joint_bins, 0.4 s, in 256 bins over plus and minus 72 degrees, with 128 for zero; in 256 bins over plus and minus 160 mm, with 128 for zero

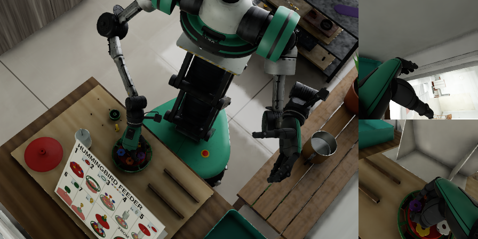R joints 29 38 -57 101 21 -48 68, 476 -57 74, 2 38 -93, 100 -1 2, 16, tips 15 25 124, 15 68 125, 7 44 66, -10 40 59, -22 40 53. L joints 51 23 12 120 24 -88 110, 530 322 673, 83 -55 10, -55 -78 31, 96, tips 15 12 123, 21 -106 124, 4 -106 125, -13 -107 122, -28 -104 102. Torso joints 376. Base. Camera 1011 224 1628, -43 -13 -89, -47 88 10

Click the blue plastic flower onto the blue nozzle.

132 132 127 133 135 126 125 53 128 126 128 128 130 128 128 128 129 128 128 128 128 128 129 127 128 128 128 128 128 128 255 128 128 128 128 128 128 128 128 128 128 128 128 128 128 128 129 128 128 128
